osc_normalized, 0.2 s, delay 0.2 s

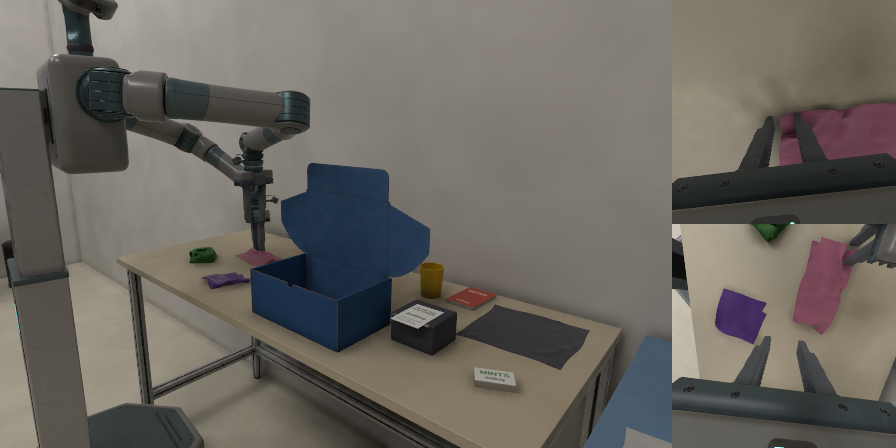R 521 -91 197, 0 0 -100, 100 9 0, 44. L 648 128 14, 0 -6 -100, 4 -100 6, 33. Base. Camera -204 -1446 528, 61 76 -23, 78 -62 0

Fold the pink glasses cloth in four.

[-0.002, -0.001, 0.001, 0.000, 0.000, 0.000, 0.32, -0.002, -0.004, 0.001, -0.007, -0.006, 0.000, 0.53, 0.000, 0.000, 0.000]
